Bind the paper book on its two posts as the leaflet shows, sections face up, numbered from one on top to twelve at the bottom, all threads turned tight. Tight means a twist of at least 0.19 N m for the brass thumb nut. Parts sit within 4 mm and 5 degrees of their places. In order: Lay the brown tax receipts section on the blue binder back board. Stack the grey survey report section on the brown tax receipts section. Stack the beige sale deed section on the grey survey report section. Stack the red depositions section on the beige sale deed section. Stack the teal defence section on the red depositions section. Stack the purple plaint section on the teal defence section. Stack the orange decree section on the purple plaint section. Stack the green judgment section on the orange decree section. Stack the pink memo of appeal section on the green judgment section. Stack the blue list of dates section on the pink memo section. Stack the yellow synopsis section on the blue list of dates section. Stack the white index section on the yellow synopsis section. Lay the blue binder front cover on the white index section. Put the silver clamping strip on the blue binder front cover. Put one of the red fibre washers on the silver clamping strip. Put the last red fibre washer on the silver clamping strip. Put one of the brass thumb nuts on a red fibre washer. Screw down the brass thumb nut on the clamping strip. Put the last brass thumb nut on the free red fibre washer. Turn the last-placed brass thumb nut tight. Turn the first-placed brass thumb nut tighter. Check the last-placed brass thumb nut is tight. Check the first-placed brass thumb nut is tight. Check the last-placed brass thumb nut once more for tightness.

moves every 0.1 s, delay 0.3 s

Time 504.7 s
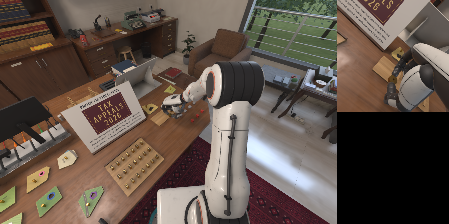C547 R507679407499600500420499560008t525546654i525586656m509564589r486561579l469560572e538548314

R517481482499524499500
R514484485500520499500
R511488487500516499500
R510492489499513498500
R510493491499512498500
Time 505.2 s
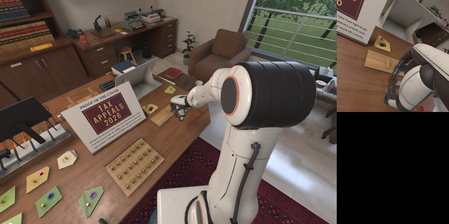C547 R517668398499600500456500590008t525546654i525586656m509564589r486561579l469560572e538538292

R510493492499511499500
R509493492499510499500
R509493493500510499500
R510493492500510499500
R510493492499511499500
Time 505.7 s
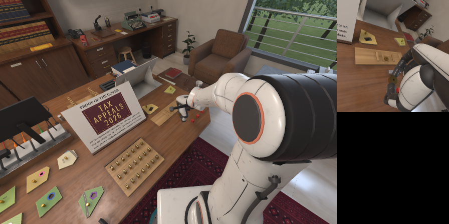C547 R522662392499600500482500598008t525546654i525586656m509564589r486561579l469560572e537535279

R511491492499512499500
R512490490499514498500
R514488489499516498500
R517486487499519498500
R520486485499522499500
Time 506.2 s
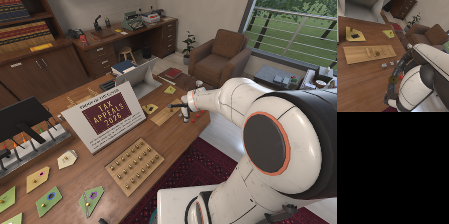C547 R527657387499600500504500600008t525546654i525586656m509564589r486561579l469560572e538534270

R517489488500519499500
R512494492500513498500
R507498497499506498500
R503500500
hold
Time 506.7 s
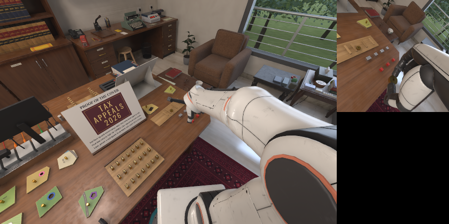C547 R535650380498600501538500592008t525546654i525586656m509564589r486561579l469560572e539534259

hold
R500501500500500499500
hold
hold
B500501503
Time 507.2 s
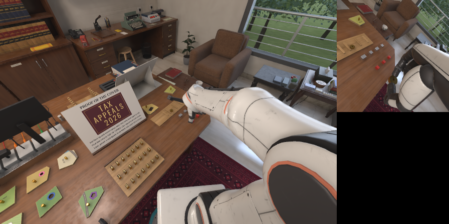C547 R537649379500600500543500590008t525546654i525586656m509564589r486561579l469560572e539534259

B500502508
B500503512
B500505517
B500506521
B500507526
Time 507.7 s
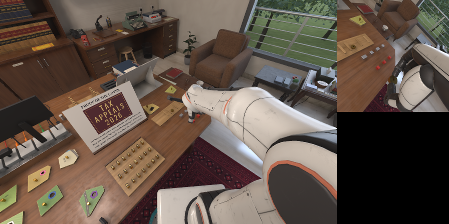C547 R537649379500600500543500590008t525546654i525586656m509564589r486561579l469560572e539534259

B499508530
B499510535
B500511539
B500512543
B499513547
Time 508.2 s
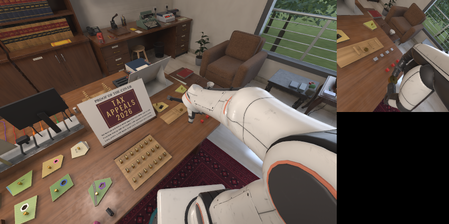C547 R537649379500600500543500590008t525546654i525586656m509564589r486561579l469560572e539534259

B499514552
B499515555
B499516558
B499517562
B498518565
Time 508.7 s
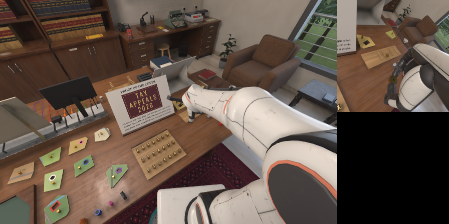C547 R537649379500600500543500590008t525546654i525586656m509564589r486561579l469560572e539534259

B498519568
B498519570
B499520573
B499521575
B498522578
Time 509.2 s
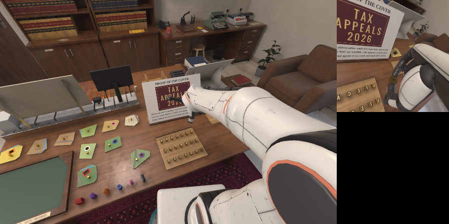C547 R537649379501600500543500590008t525546654i525586656m509564589r486561579l469560572e539534259

B498522579
B498522582
B498522583
B497523585
B497524584
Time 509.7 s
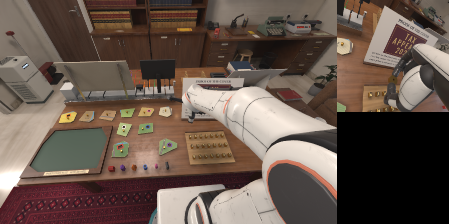C547 R537649379501600500543500590008t525546654i525586656m509564589r486561579l469560572e539534259

B498524585
Rt501507498i502492496 B498523587
B498523586
B498524587
B498524586
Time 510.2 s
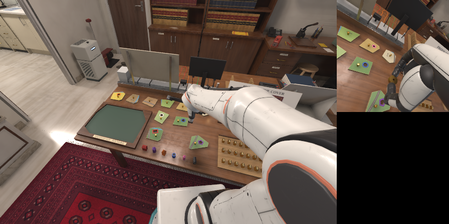C547 R537649380501600500543500590008t525546654i525586656m509564589r486561579l469560572e539534259

B497524586
B498524584
B498523583
B498522581
B498521579
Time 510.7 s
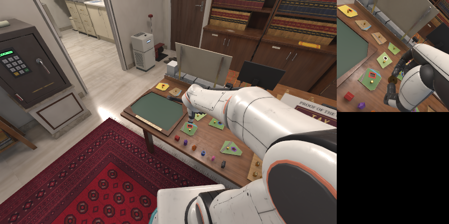C547 R537649380500600500543500590008t525545655i526585656m509564589r486561579l469560572e538534259

B498521577
B498521577
B498520574
B498519571
B498519568
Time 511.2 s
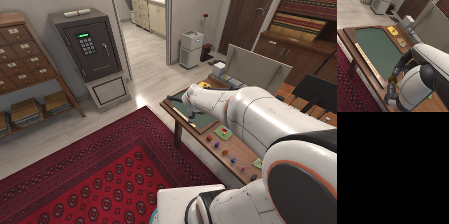C547 R537649379501600500543500590008t525545655i526585656m509564589r486561579l469560572e539534259

B499519566
B499517562
R501501500 B499516560
B499515555
B499515553
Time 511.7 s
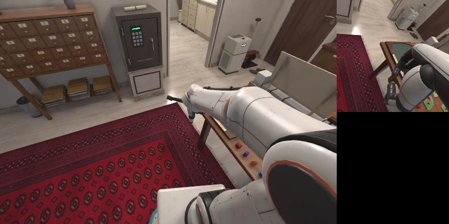C547 R537649379501600500543500590008t525545655i526585656m509564589r486561579l469560572e539534259

B499513549
B499512544
B499511540
B499510536
B500509532
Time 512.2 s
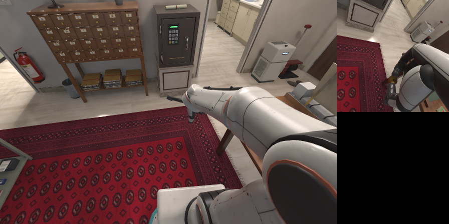C547 R537649380501600500543499590008t525545655i526585656m509564589r486561579l469560572e539534260

B500507527
R501502502500500501500 B500506522
B500505518
R501501500 B500504513
B500502508
